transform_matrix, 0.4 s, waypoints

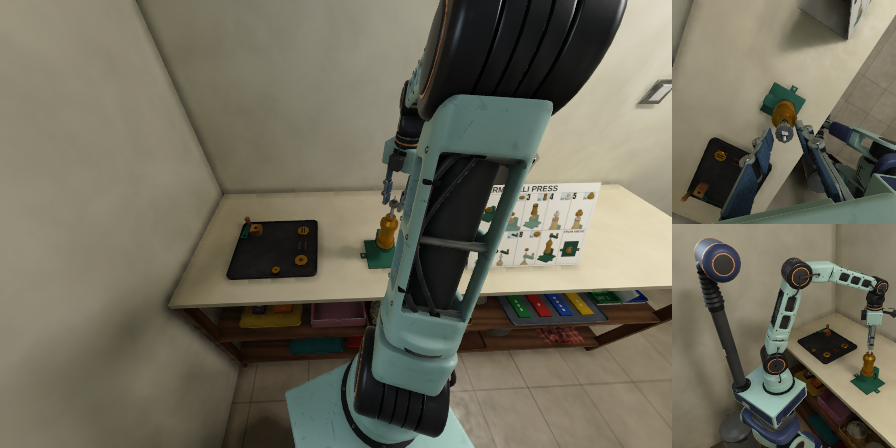R 418 -256 1070, 1 -1 -100, -91 -42 0, 40. Base. Head -22 45. Camera -4 105 1498, 66 -27 -71, -38 -93 0
matrix: 0.418 -0.909 0.006 0.418 -0.909 -0.418 -0.005 -0.256 0.007 -0.003 -1.000 1.070; gripper: 0.040
base: 0.000 0.000 0.000
head: -0.385 0.784

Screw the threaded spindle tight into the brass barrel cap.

matrix: 0.741 -0.672 0.007 0.418 -0.672 -0.741 -0.003 -0.256 0.007 -0.003 -1.000 1.070; gripper: 0.015
base: -0.001 0.000 0.000
